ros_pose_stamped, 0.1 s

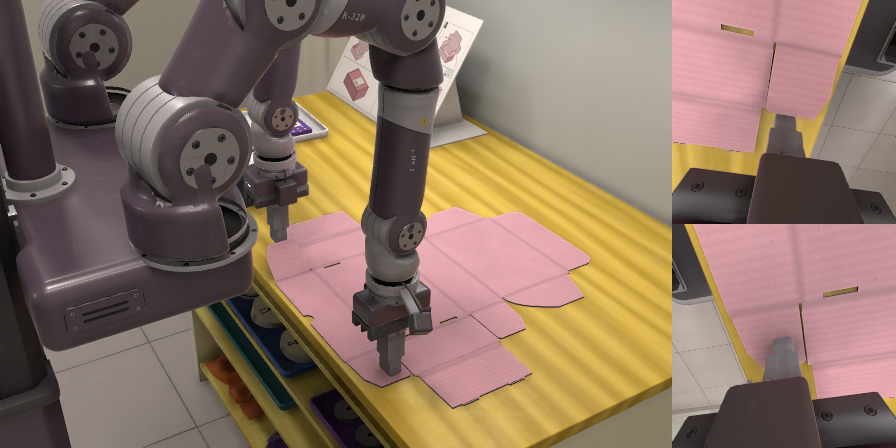R 325 -162 15, 1 0 -100, 100 2 1, 0. L 323 186 41, 0 0 -100, -100 -1 0, 0. Base. Camera -152 -862 737, 42 75 -51, 87 -49 -1
right_pose: {position: {x: 0.3246, y: -0.1619, z: 0.0147}, orientation: {x: 0.702, y: 0.712, z: 0.002, w: 0.005}}
right_gripper: {position: 0.0000}
left_pose: {position: {x: 0.3227, y: 0.1858, z: 0.0410}, orientation: {x: -0.710, y: 0.705, z: 0.002, w: 0.000}}
left_gripper: {position: 0.0000}
base: {forward: 0.0000, left: 0.0000, turn_left: 0.000}

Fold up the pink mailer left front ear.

right_pose: {position: {x: 0.3245, y: -0.1615, z: 0.0073}, orientation: {x: 0.701, y: 0.713, z: 0.002, w: 0.003}}
right_gripper: {position: 0.0002}
left_pose: {position: {x: 0.3230, y: 0.1740, z: 0.0533}, orientation: {x: -0.706, y: 0.707, z: -0.031, w: 0.022}}
left_gripper: {position: 0.0001}
